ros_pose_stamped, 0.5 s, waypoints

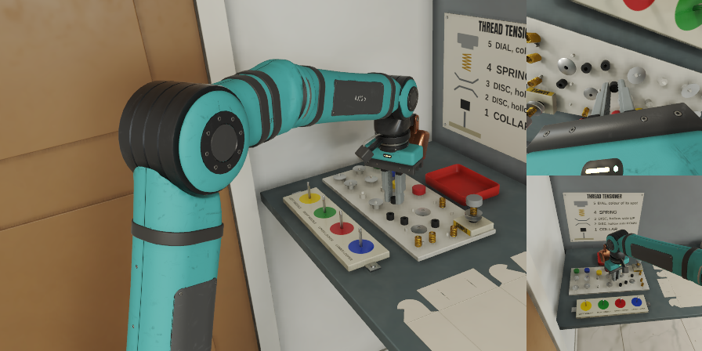R 677 407 45, 0 0 -100, -52 86 0, 15. Camera 163 -444 600, 24 87 -43, 94 -32 -14
pose: {position: {x: 0.6767, y: 0.4072, z: 0.0453}, orientation: {x: -0.268, y: 0.963, z: 0.002, w: 0.001}}
gripper: {position: 0.0150}

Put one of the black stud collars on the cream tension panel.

pose: {position: {x: 0.5404, y: 0.5524, z: 0.0802}, orientation: {x: -0.268, y: 0.963, z: 0.002, w: 0.000}}
gripper: {position: 0.0100}
